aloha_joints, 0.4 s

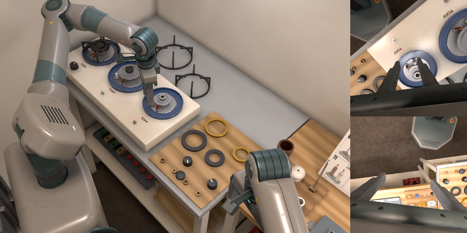R joints 125 54 -92 123 -58 100 -108, 432 -261 274, 0 0 -100, 0 100 0, 128. L joints 120 69 -109 130 -76 91 -132, 432 358 136, 0 1 -100, 20 98 1, 48. Torso joints 646. Base. Camera 108 -522 1135, 28 58 -77, 90 -44 0
[2.099, 1.206, -1.895, 2.277, -1.329, 1.596, -2.298, 0.37, 2.175, 0.938, -1.607, 2.154, -1.020, 1.745, -1.883, 1.00, 0.646, 0.000, 0.000, 0.000]

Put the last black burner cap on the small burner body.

[2.018, 0.855, -1.859, 2.359, -1.327, 1.407, -2.225, 0.37, 2.174, 0.940, -1.607, 2.156, -1.020, 1.743, -1.882, 1.00, 0.647, 0.000, 0.000, 0.000]
